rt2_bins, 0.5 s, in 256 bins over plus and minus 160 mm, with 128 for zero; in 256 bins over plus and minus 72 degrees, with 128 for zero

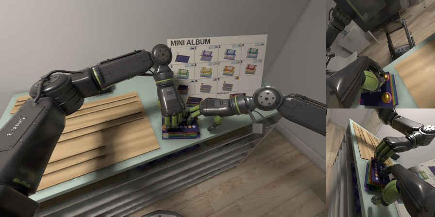R 440 -97 849, 7 26 -96, 18 95 27, 67, tips 15 6 124, 24 88 125, 6 88 125, -10 40 66, -21 39 59. L 415 27 873, -2 0 -100, 90 44 -2, 2, tips 16 -39 122, 22 -59 126, 4 -53 123, -13 -52 122, -27 -54 109. Base. Head 6 46. Camera 98 8 1271, 70 7 -72, 10 -100 0

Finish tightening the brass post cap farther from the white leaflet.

0 128 128 128 128 128 128 117 128 128 128 128 128 128 128 128 128 128 128 128 128 128 128 127 127 128 128 127 106 255 127 130 129 129 127 129 128 129 128 128 128 128 128 128 128 128 128 128 128 128
